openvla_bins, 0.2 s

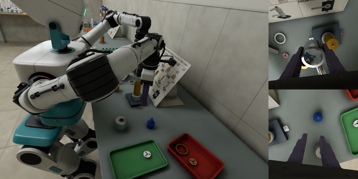R 45 50 657, -9 84 54, -17 52 -84, 34. L 19 -108 848, -10 84 54, 22 54 -81, 50. Base. Camera 530, 9 -84 -53

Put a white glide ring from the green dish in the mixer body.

130 163 101 126 149 142 67 131 147 102 126 146 139 81 128 128 128
